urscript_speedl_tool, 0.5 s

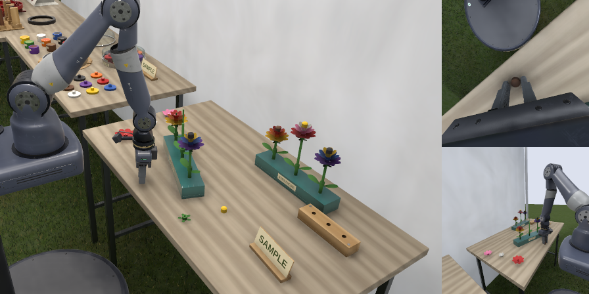R -210 855 1210, -6 100 -1, -21 0 98, 26. Base. Camera 876, 3 51 86, 100 -6 0

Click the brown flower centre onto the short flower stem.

speedl(in_tool([0.000, 0.001, -0.012, 0.00, 0.00, 0.00]), a=5)
rq_move(255)
set_base([0.000, 0.000, 0.000])
